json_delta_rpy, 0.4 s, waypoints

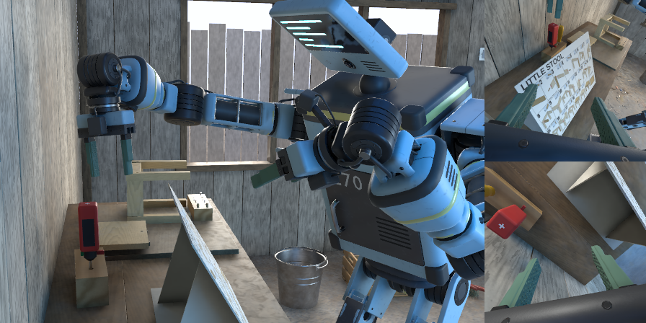R 632 -262 1122, -1 16 -99, -50 85 15, 70. L 562 161 1179, -2 -87 -48, -100 3 -2, 74. Base. Camera 1235 826 1405, -65 -73 -21, -75 66 2

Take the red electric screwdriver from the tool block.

{"right": {"position": {"x": 3.9, "y": -82.6, "z": -56.0}, "rotation": {"roll": -8.1, "pitch": -0.5, "yaw": 25.1}}}
